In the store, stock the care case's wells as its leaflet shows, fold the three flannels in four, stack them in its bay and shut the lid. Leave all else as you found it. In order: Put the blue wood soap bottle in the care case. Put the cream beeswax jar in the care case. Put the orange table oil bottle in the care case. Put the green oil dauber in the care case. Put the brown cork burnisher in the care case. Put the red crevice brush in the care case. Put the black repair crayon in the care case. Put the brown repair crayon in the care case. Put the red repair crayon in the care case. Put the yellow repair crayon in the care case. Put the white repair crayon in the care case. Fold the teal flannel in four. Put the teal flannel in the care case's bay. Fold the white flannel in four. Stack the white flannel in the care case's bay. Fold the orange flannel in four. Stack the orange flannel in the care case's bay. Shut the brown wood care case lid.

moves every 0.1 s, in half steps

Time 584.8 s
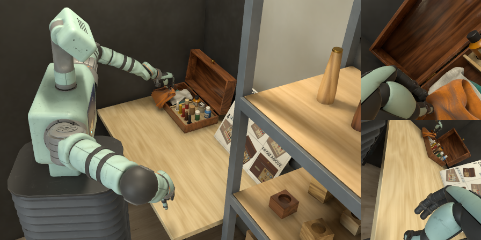C536 R491770501507600498523500597030t513518604i518560606m503561605e477675427 L489781713523596519426530439000t512470605i518459605m506457605e402709668

hold
hold
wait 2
L498496495
hold
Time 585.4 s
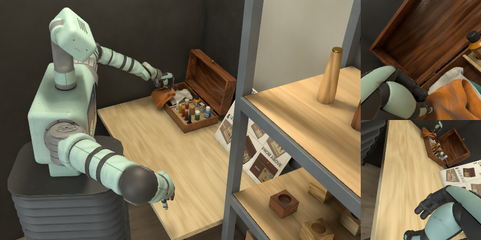C536 R491770501507600498523500597030t513518604i518560606m503561605e477675427 L489781712523596519426530439000t512470605i518459605m506457605e402709668

L499496497
hold
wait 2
L504496501
L509496503
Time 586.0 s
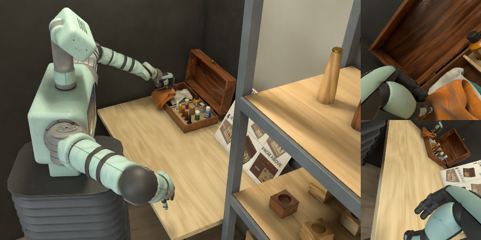C536 R491770501507600498523500597030t513518604i518560606m503561605e477675427 L490782713523596519426529439000t512470605i518459605m506457605e402709668

L513496505500498500500
L517496506500496500500
L521496507500496500500
L521496507500496500500
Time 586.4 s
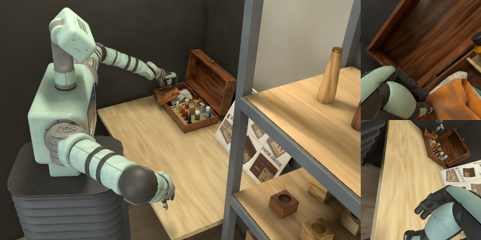C536 R491770501507600498523500597030t513518604i518560606m503561605e477675427 L494782715522596519428529437000t512470605i518459605m506457605e407710668

L521496507500496500500
L521498507500496500500
L519498506502496501500
L521498507502494501500
